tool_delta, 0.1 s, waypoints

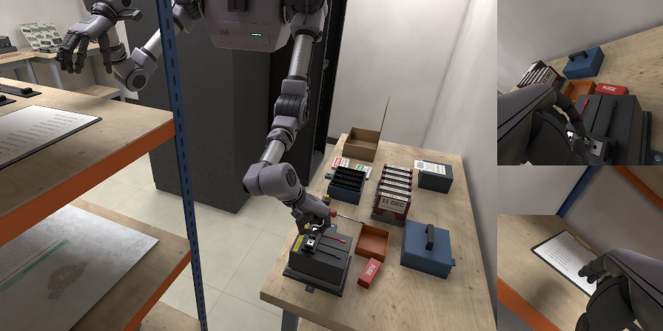R -408 212 833, -11 97 -23, -33 -26 -91, 96, tips 15 -12 123, 26 105 124, 5 106 125, -16 106 122, -40 102 103. L 178 614 644, 0 100 0, -94 0 -34, 0, tips 14 -36 109, 21 -53 110, 5 -45 63, -12 -43 56, -28 -40 51. Base. Camera 755, 0 52 85, 100 0 0

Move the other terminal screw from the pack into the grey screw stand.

R500500500501500500500 L489483482500500514500t503491495i499510494m500500500r500500500l500500500 B500499500
